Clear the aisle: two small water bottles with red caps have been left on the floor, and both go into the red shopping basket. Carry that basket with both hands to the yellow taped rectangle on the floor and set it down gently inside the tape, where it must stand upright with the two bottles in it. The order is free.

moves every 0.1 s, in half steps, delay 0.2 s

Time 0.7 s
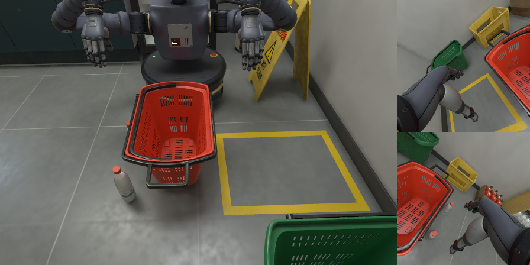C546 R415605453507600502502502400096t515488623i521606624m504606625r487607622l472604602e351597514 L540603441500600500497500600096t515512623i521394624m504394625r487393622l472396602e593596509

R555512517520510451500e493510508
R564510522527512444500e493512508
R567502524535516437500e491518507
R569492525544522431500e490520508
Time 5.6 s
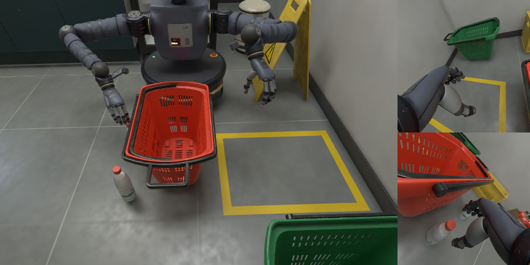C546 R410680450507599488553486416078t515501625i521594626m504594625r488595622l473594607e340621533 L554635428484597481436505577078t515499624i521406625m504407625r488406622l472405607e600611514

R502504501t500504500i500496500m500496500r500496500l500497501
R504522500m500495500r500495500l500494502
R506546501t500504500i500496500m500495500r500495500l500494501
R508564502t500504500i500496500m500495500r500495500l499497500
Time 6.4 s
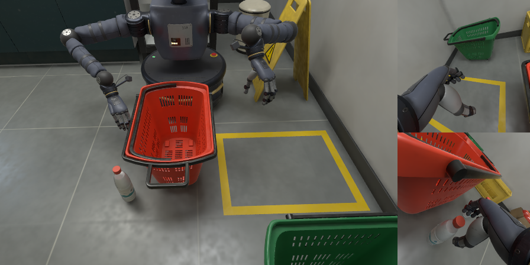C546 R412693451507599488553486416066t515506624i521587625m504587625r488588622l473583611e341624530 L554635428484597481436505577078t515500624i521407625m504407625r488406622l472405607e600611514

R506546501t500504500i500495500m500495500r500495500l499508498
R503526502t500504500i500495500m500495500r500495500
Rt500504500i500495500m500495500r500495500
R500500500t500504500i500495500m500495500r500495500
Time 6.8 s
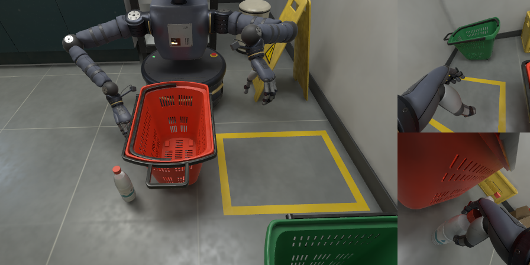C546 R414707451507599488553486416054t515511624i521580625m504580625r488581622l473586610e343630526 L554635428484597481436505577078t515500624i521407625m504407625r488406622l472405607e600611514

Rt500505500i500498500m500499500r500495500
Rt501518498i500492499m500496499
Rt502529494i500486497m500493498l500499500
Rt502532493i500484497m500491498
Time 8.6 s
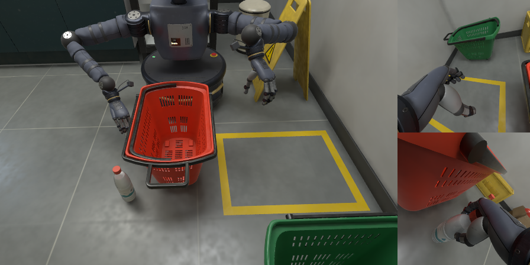C546 R411695451507599488552486416045t515516624i520577625m504577625r488570622l472588610e341625529 L554635428484597481437505577078t515500624i521407625m504407625r488406622l472405607e600611514

R471396499500504500500
R475396499
R484394500500502500500
R494392499500504500500
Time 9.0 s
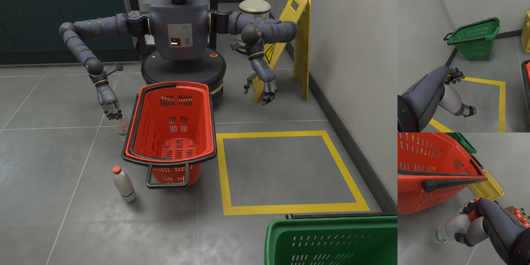C546 R403670450507599488550486414045t515516625i521576626m504576626r488569622l472588610e338618539 L554635428484597481436505577078t515500624i521407625m504407625r488406622l472405607e600611514

R504392498500504500500
R511392497500504500500
R515392498500504500500e508476475
R520394498500504500500
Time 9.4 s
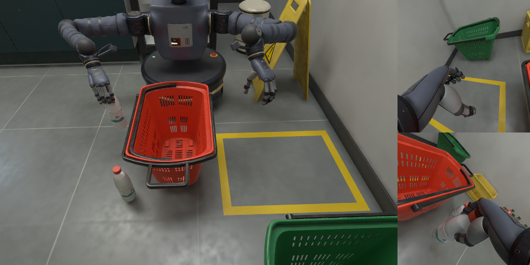C546 R403647450507599488547486413045t515516625i521576626m504576626r488569622l472588610e338615538 L554635428484597481436505577078t515500624i521407625m504407625r488406622l472405607e600611514

R523394497500504500500
R525396497500504500500
R531396495500504500500
R543402495500504500500
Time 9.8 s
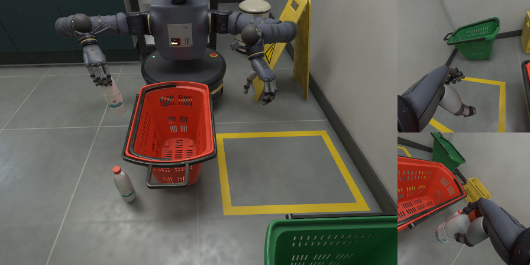C546 R408624450506599488545486412045t515516625i521576626m504576626r488569622l472588610e341609530 L554635428484597481436505577078t515500624i521407625m504407625r488406622l472405607e600611514

R563420491500504500500t504533491i499481496e534454439
R582438488498506499500e543448437
R594462487500506500500e549454434
R602482486500504500500e555460435
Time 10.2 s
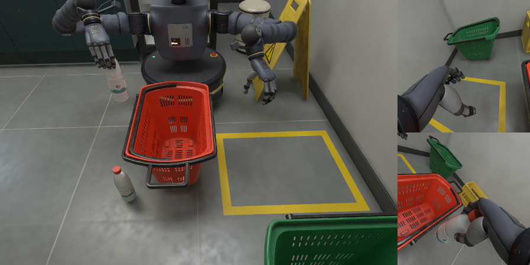C546 R421607448506599487541486410045t515516625i521576626m504576626r488569622l472588610e349599516 L554635428484597481436505577078t515500624i521407625m504407625r488406622l472405607e600611514

R603496485500504500500
R603498485497504501500
R604500486498504499500
R604500486498504499500
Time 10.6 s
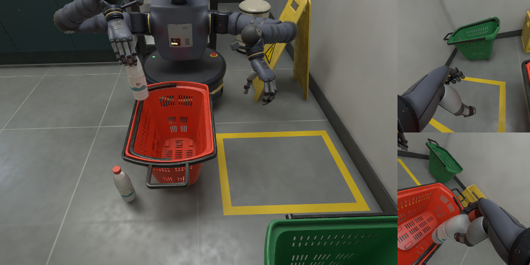C546 R444605445505599487538486409045t516516625i521576626m504576626r488569622l472588610e363591502 L554635428484597481436505577078t515500624i521407625m504407625r488406622l472405607e600611514

R604500486500504500500e580468452
R602502486500504500500e584468457
R599512487498504499500e582482461
R591526489498504499500e574494465
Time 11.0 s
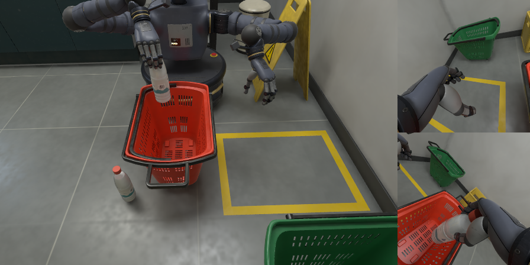C546 R467606441505599487535487407045t516516625i521576626m504576626r488569622l472588610e381585491 L554635428484597481436505577078t515500624i521407625m504407625r488406622l472405607e600611514

R566538491e552504475
R538538495
R515524498
Rt501533491
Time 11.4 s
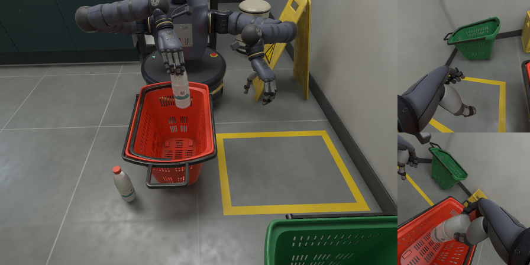C546 R482613439505599487534486407045t516516625i521576626m504576626r488569622l472588610e392584485 L554635428484597481436505577078t515500624i521407625m504407625r488406622l472405607e600611514

hold
hold
hold
hold
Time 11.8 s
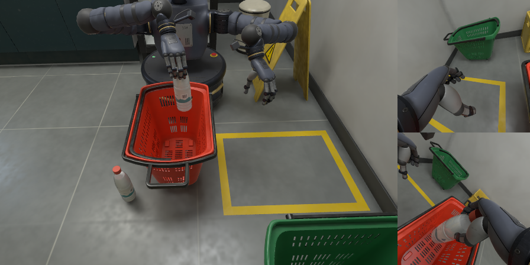C546 R483615439505599487534486407045t515516624i521576626m504576626r488569622l472588610e393586484 L554635428484597481437505577078t515500624i521407625m504407625r488406622l472405607e600611514

hold
R499494502
hold
hold
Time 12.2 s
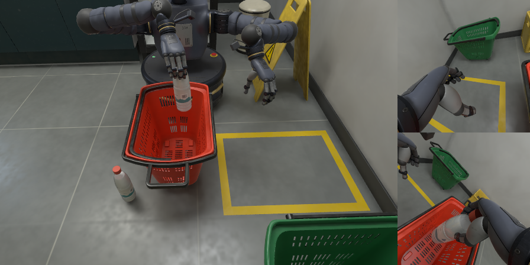C546 R483615439505599487534486407045t515516624i521576626m504576626r488569622l472588610e393586484 L554635428484597481437505577078t515500624i521407625m504407625r488406622l472405607e600611514

hold
R500520500
R500546500
R500572500
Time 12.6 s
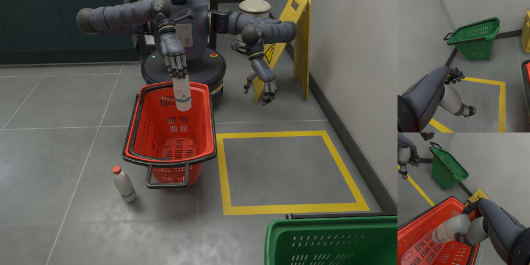C546 R483617439505599487534486407045t515516624i521576626m504576626r488569622l472588610e393587484 L554635428484597481436505577078t515500624i521407625m504407625r488406622l472405607e600611514

R500586500e493540489
R500596500e493544489
R498596499e495544490
R500596500e499544490
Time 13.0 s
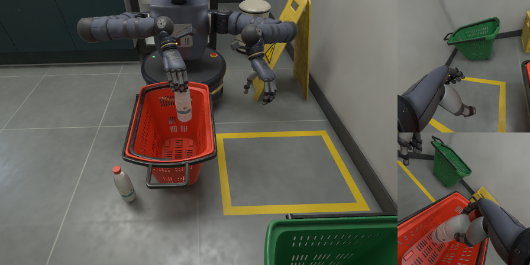C546 R483636439505599487534486407045t515516624i521576626m504576626r488569622l472588610e391596482 L554635428484597481436505577078t515500624i521407625m504407625r488406622l472405607e600611514

R500596500
R500596500
R499596502
R501596503e509552493
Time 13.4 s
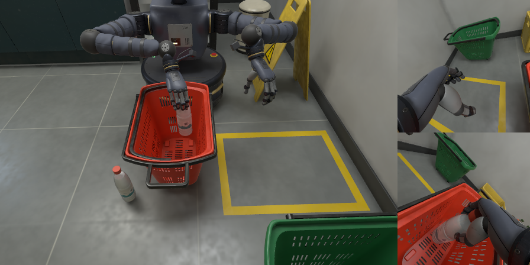C546 R483658439505599487534486407045t515516624i521576626m504576626r488569622l472588610e391607479 L554635428484597481436505577078t515500624i521407625m504407625r488406622l472405607e600611514

R502596501e509548493
R500596500e508558498
R499592502e507556500
R500580500e509548501
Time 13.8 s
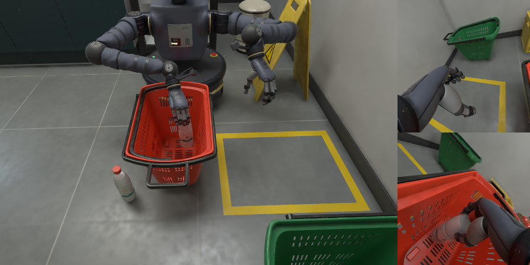C546 R483678439505599487534486407045t515516624i521576626m504576626r488569622l472588610e392616478 L554635428484597481436505577078t515500624i521407625m504407625r488406622l472405607e600611514

R500562500e506536501
R500540500
R499526502
R500510500
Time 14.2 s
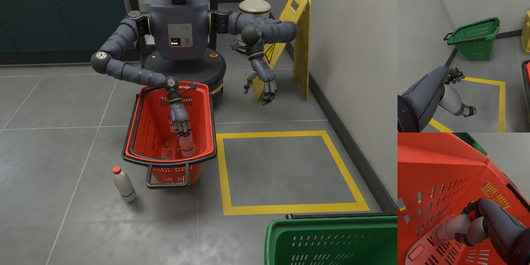C546 R483696439505599487534486407045t515516624i521576626m504576626r488569622l472588610e394628479 L554635428484597481436505577078t515500624i521407625m504407625r488406622l472405607e600611514

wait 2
R500498500t502525495i500485497m500490498
R500496500t501509499i500495499m500497499
Rt500499500i500501500m500501500r500501500
R499492502t500498500i500502500m500502500r500503500l500502499
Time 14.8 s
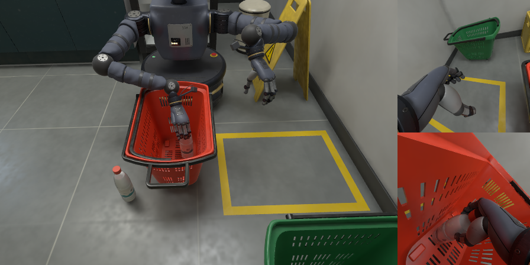C546 R483697439505599487534486407045t515516624i521576626m504576626r488569622l472588610e395630479 L554635428484597481436505577078t515500624i521407625m504407625r488406622l472405607e600611514

R499472502t500498500i500503500m500503500r500504500l500504499
R498448499t500497500i500504500m500504500r500505500l500505498
R498424499t500490499i500510499m500511499r500514500l500510496e492452498
R499406502t500486499i500515499m500515499r500522500l499513494e489438498
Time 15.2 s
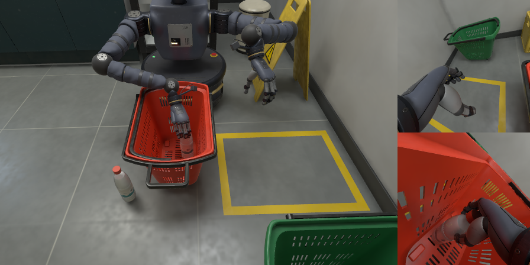C546 R483695439505599486534486407050t515513625i521579626m504579626r488571622l473588610e394628479 L554635428484597481437505577078t515500624i521407625m504407625r488406622l472405607e600611514

R500394500t500489500e493434500 Le500502500
R500394500m500506500l499507497e493436503
R497392498e491438507
R487396490l500501500e487444511
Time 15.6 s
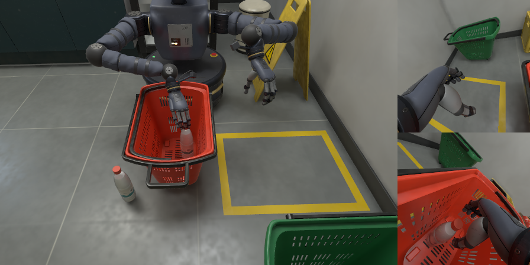C546 R483672439505599486534485407079t515500624i521594625m504594625r488593622l473598605e392613479 L554635428484597481436505577078t515500624i521407625m504407625r488406622l472405607e600611514

R467410473500498500500l500498501e471456517
R446430458500496500500l500496502e455470524
R428460445500494500500l500496502e447492526
R419482437498492499500e443504529
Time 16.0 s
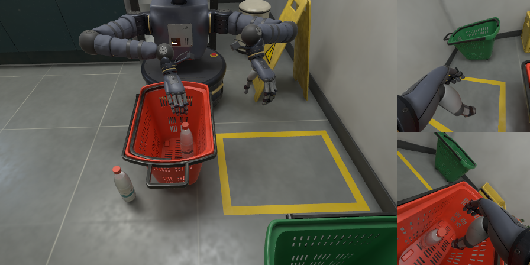C546 R477651435505599486535485407081t515499624i521595625m504595625r488594622l472599605e385603483 L554635428484597481437505577078t515500624i521407625m504407625r488406622l472405607e600611514

R415498435498492499500
R415502432500494500500
R415504432500494500500
R414504434498494499500
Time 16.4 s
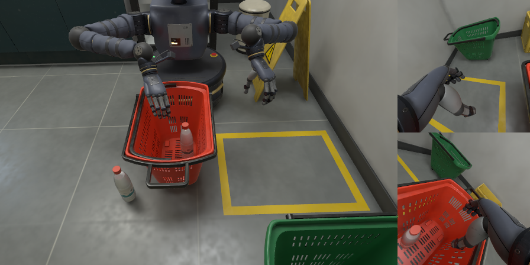C546 R460647421506599486540485410081t515499624i521595625m504595625r488594622l472596607e374605488 L554635428484597481436505577078t515500624i521407625m504407625r488406622l472405607e600611514

R415504435498492499500
R415502435497492501500e489508507
R415502435497494501500
R415504435498494499500
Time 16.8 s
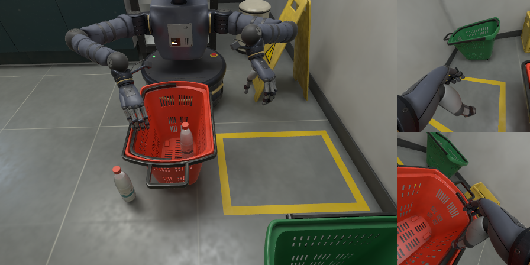C546 R441648406508599486545485412081t515499624i521595625m504595625r488594622l472596607e369608491 L554635428484597481436505577078t515500624i521407625m504407625r488406622l472405607e600611514

R417516436498492499500
R420530438497492501500
R431554447499492502500
R446576458499492502500
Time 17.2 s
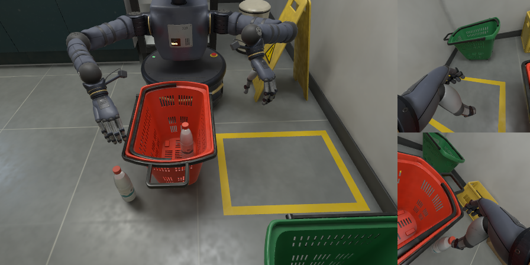C546 R425649393509599486548483414081t515499624i521595625m504595625r488594622l472596607e370612490 L554635428484597481437505577078t515500624i521407625m504407625r488406622l472405607e600612514

R467594473497494501500e520548491
R482598487497496501500e515548495
R491584495e512540496
R497564498500498500500
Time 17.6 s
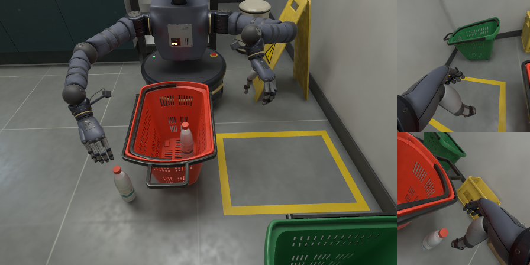C546 R413665384510599486553483417081t515499624i521595625m504595625r488594622l472596607e375622487 L554635428484597481437505577078t515500624i521407625m504407625r488406622l472405607e600611514

R500532500
hold
hold
hold
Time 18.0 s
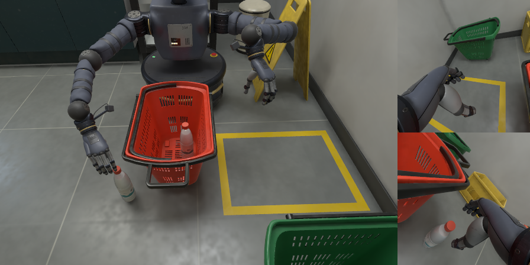C546 R412680383510598486555483418081t515499624i521595625m504595625r488594622l472596607e378629486 L554635428484597481436505577078t515500624i521407625m504407625r488406622l472405607e600611514

R503522499t500504500i500494501m500496500r500496500l500497501
R505548499i500493501m500495500r500495500l500496502
R509568501t500504500m500495500r500495500
R511572502t500504500i500496500m500495500r500495500l500493501
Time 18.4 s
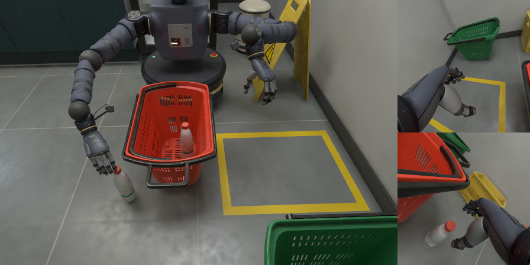C546 R413683383510599486555483418076t515501625i521592625m504593625r488592622l472594607e379632486 L554635428484597481436505577078t515500624i521407625m504407625r488406622l472405607e600611514

R510574503t500504500i500497500m500495500r500495500l500492501
R511572502t500504500i500497500m500495500r500495500
R508560502t500504500i500496500m500495500r500495500l500495500
R506546501t500504500m500495500r500495500l500495500
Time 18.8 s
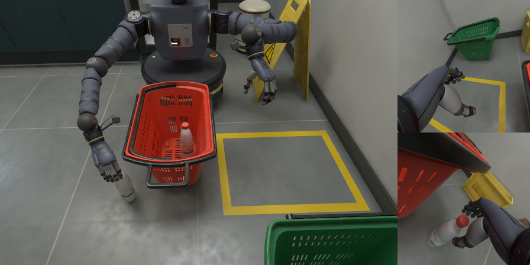C546 R415699384510599486555483418066t515506625i521586626m504586625r488586622l472585609e385640485 L554635428484597481436505577078t515500624i521407625m504407625r488406622l472405607e600611514

R503524499t500504500i500496500m500495500r500495500l500495500
R500510500t500504500i500496500m500495500r500495500l500495500
Rt500504500i500496500m500495500r500495500l500495500
R500498500t500504500i500495500m500495500r500495500l500495500
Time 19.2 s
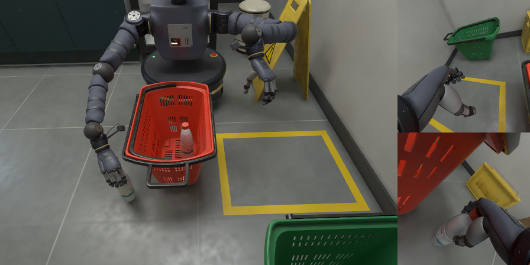C546 R416707384510599486555483418057t515510625i521582626m504581625r488581622l472580609e388644485 L554635428484597481436505577078t515500624i521407625m504407625r488406622l472405607e600611514

Rt500499500i500495500m500500499r500495500l500495500
Rt500499500i500494500r500495500l500495500
Rt500508499i500497499m500497499r500497500l501500500
Rt501522497i499492498m500494499l500502500
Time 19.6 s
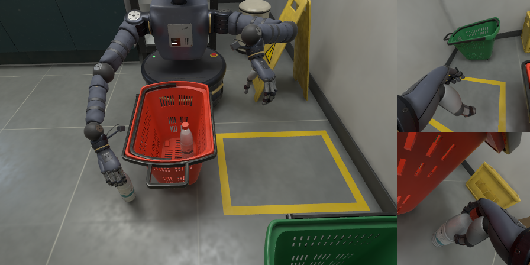C546 R416707384510598486555483418052t515511625i521577626m504578625r488574622l472573609e388644485 L554635428484597481436505577078t515500624i521407625m504407625r488406622l472405607e600611514

Rt502533494i499486497m500491499
Rt503532493i499483497m500490498
Rt503532492i499481496m500488497r500498500l500498500
Ri499480496m500487497
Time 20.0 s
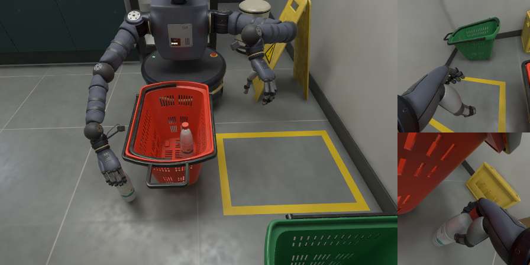C546 R416707384510599486555483418048t515515624i521577625m504578625r488571622l472573609e388644485 L554635428484597481436505577078t515500624i521407625m504407625r488406622l472405607e600611514

hold
Rm501487497
hold
hold
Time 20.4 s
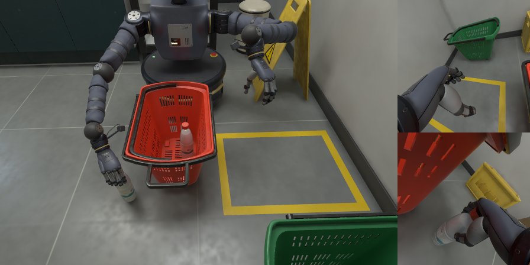C546 R416707384510599486555483418046t515516624i521577625m503577625r488570622l472572609e388644485 L554635428484597481436505577078t515500624i521407625m504407625r488406622l472405607e600611514

R498472499e483480501
R492444498e471464501
R479412492498502499500
R467396492
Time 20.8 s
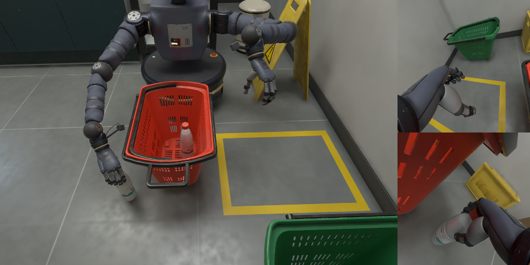C546 R415702384510599486555483418046t516516625i521577625m504577625r488570622l472572609e385640485 L554635428484597481437505577078t515500624i521407625m504407625r488406622l472405607e600611514

R461390491500502500500t501531492
R464390490500504500500
R470390491500504500500
R475388494500504500500e486442503
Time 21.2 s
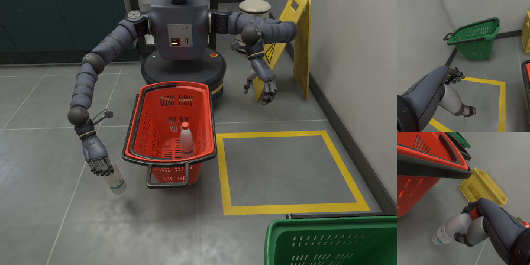C546 R407680382509599486553483417046t515515625i521577625m504577625r488570622l472572609e379630486 L554635428484597481437505577078t515500624i521407625m504407625r488406622l472405607e600611514

R487386499498504499500e486440501
R493386503500504500500e488444504
R503386507500504500500e495444501
R511386509500504500500e498444503
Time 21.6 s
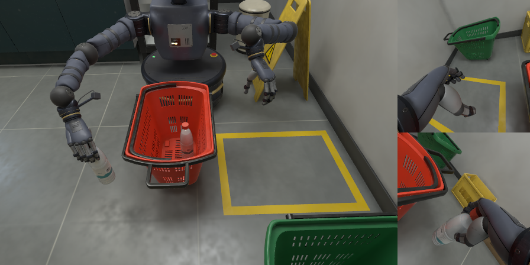C546 R404656381509598485550483415046t515515625i521577625m504577625r488570622l472572609e376618486 L554635428484597481436505577078t515500624i521407625m504407625r488406622l472405607e600611514

R516388512499504502500e501446503
R518390513500504500500e506446506
R521388512500506500500e513444501
R523390516500506500500e515446502
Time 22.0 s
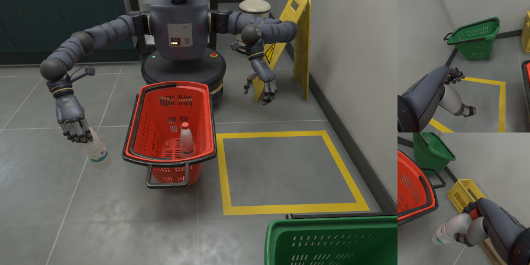C546 R406635383508598485548483414046t515515625i521577625m504577625r488570622l472572609e376609487 L554636428484597481436505577078t515500624i521407625m504407625r488406622l472405607e600611514

R534396525500504500500e510448511
R547408535500506500500e502452513
R564430548500506500500e489460522
R575454561500506500500
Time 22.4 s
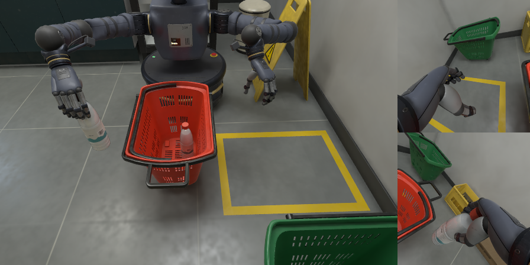C546 R414610389508599484543483412046t515515625i521577625m504577625r488570622l472572609e378594488 L554635428484597481437505577078t515500624i521407625m504407625r488406622l472405607e600611514

R581480567500506500500t500531492i500481496
R585492568500506500500
R585500568500506500500
R586500570501506498500
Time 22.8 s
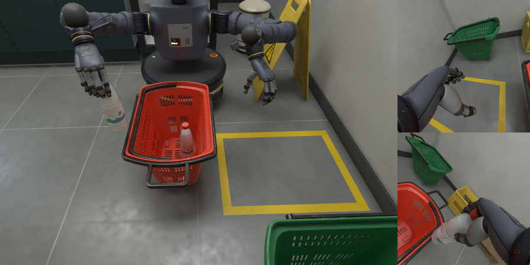C546 R429605401507598484540483410046t514515624i521577626m504577625r488570622l472572609e375590492 L554635428484597481437505577078t515500624i521407625m504407625r488406622l472405607e600611514

R586498570501504498500e508476507
R585500568500504500500t503531492e517470503
R584512567500506500500e521478496
R575524561e520486493
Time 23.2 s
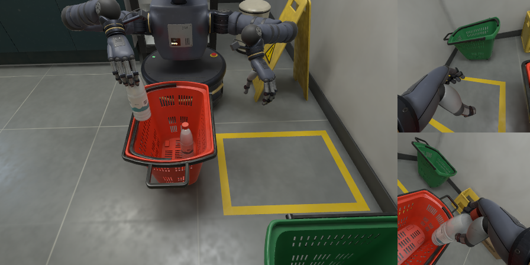C546 R451606418506598483536482408046t513515624i522576626m504577625r488570622l472572609e376584494 L554635428484597481437505577078t515500624i521407625m504407625r488406622l472405607e600611514

R557536546501502498500e517496491
R535540528e510504492
R513526513
R502504504500500500500
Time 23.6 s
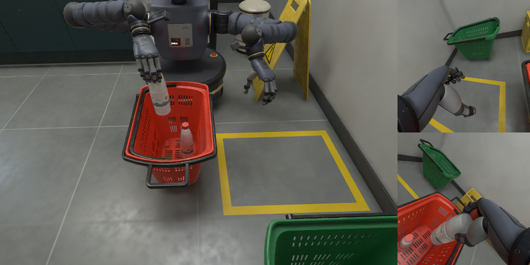C546 R463614428506598483533482407046t514515624i522576626m504577625r488570622l472572609e379583492 L554635428484597481436505577078t515500624i521407625m504407625r488406622l472405607e600611514

hold
R500496500t504531492
R500500500
R502520501
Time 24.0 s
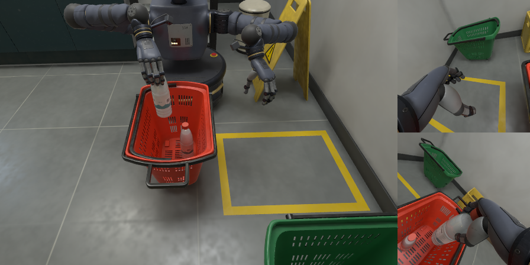C546 R464615429506598483533482407046t514515624i522576626m504577625r488570622l472572609e379584492 L554635428484597481437505577078t515500624i521407625m504407625r488406622l472405607e600611514

R499546502
R497572501
R500586500e492534490
R500594500e495536490
